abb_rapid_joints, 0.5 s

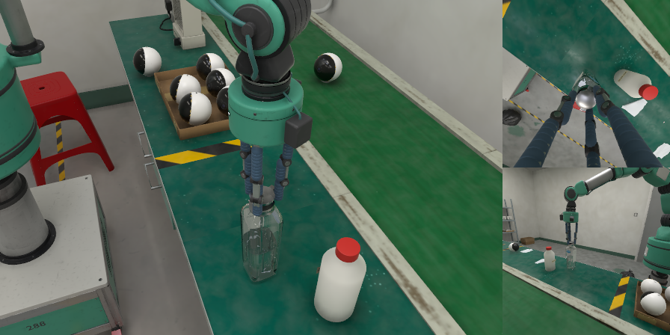R joints -42 28 38 54 0 61 49, 672 574 209, 0 0 -100, 12 99 0, 40. Torso joints 100. Camera 1111 380 689, -70 28 -66, 36 93 1
MoveAbsJ [-41.8,27.6,37.6,54.3,0.0,60.6,48.7], vmax, fine, tool0;
g_MoveTo 40.2;
Set_torso [99.9];

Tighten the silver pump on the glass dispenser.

MoveAbsJ [-41.8,28.8,37.7,54.3,-0.1,60.0,72.5], vmax, fine, tool0;
g_MoveTo 30.6;
